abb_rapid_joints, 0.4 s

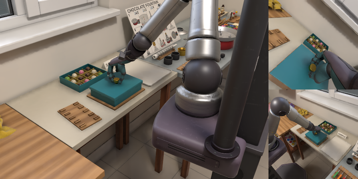R joints 65 39 40 120 36 -4 -71, 475 -162 831, 0 3 -100, 100 -5 0, 19, tips 15 31 124, 24 66 125, 5 64 125, -10 38 59, -20 38 54. Torso joints 631. Camera -114 718 1430, 42 -74 -52, -86 -50 2
MoveAbsJ [64.8,38.6,40.5,120.5,36.4,-4.1,-71.3], vmax, fine, tool0;
g_MoveTo 19.2;
Set_thumb [14.9,30.6,123.8];
Set_index [23.5,65.8,124.9];
Set_middle [5.4,63.9,125.1];
Set_ring [-9.6,38.0,58.9];
Set_little [-20.4,37.8,53.8];
Set_torso [631.1];

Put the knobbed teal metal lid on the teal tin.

MoveAbsJ [65.3,40.3,41.0,120.5,35.6,-5.4,-71.5], vmax, fine, tool0;
g_MoveTo 4.6;
Set_thumb [16.6,55.6,113.9];
Set_index [21.5,53.1,120.8];
Set_middle [5.2,50.6,119.0];
Set_ring [-9.9,37.7,58.4];
Set_little [-19.5,37.9,54.1];
